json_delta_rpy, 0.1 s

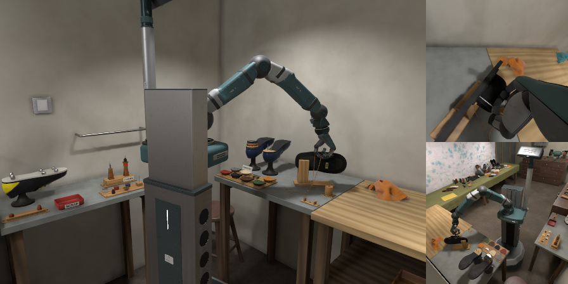R 497 -404 157, -4 40 -92, 37 -85 -39, 0, tips 18 39 106, 19 51 108, 6 45 63. Base. Camera -869 -701 495, 81 55 -19, 56 -83 0

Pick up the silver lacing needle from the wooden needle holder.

{"arm": {"position": {"x": 4.4, "y": 1.2, "z": 0.4}, "rotation": {"roll": -1.7, "pitch": -1.9, "yaw": 0.0}}}
